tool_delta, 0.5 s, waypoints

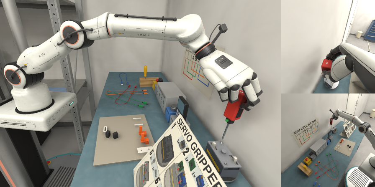R 353 217 432, 51 85 17, 30 1 -95, 36, tips 21 38 177, 34 95 177, 8 96 178, -14 61 79, -31 59 72. Base. Camera 518, 2 44 90, 100 -4 0

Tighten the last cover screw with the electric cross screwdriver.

R494503504500500500485t502528492i499489497m500485495r500500500l501500500 B500500500
